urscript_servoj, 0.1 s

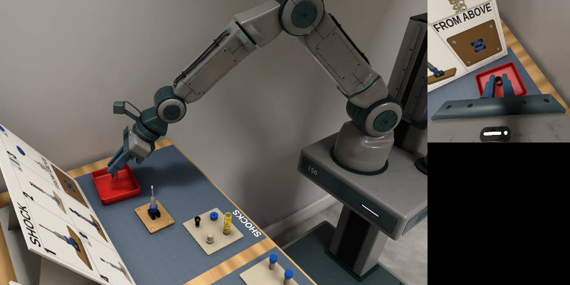R joints 26 39 1 94 -2 5 2, 694 -290 920, 61 -27 -75, -41 -91 -1, 16. Torso joints 480. Base. Camera 942 448 1517, -50 -65 -57, -81 59 4
servoj([0.4498, 0.6830, 0.0252, 1.6493, -0.0372, 0.0833, 0.0282])
rq_move(219)
set_torso([0.480])
set_base([0.000, 0.000, 0.0000])

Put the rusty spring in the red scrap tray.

servoj([0.4484, 0.7044, 0.0233, 1.6541, -0.0370, 0.0570, 0.0283])
rq_move(228)
set_base([0.000, 0.000, -0.0001])
